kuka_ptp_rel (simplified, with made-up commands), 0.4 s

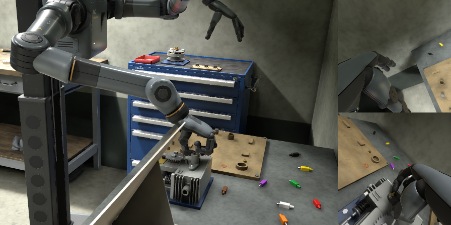R joints -5 76 -12 103 65 -38 13, 538 -478 83, 4 2 -100, 99 10 4, 3, tips 17 33 107, 25 60 109, 6 44 72, -13 40 65. L joints 80 39 -57 104 55 -95 74, 606 -12 362, 0 0 -100, -100 0 0, 96, tips 17 13 122, 29 -106 123, 6 -107 125, -18 -107 121. Torso joints 746. Base. Camera 523 -1417 522, -7 95 -32, 99 9 4

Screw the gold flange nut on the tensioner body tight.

R: PTP_REL {A1 7.65, A2 -2.18, A3 0.27, A4 -9.79, A5 25.72, A6 -9.63, A7 -39.56}
R: GRIP(0.0)
R: SET_thumb({thumb_x 0.0, thumb_y 0.6, thumb_z -0.8})
R: SET_index({index_x -0.3, index_y -1.9, index_z -1.3})
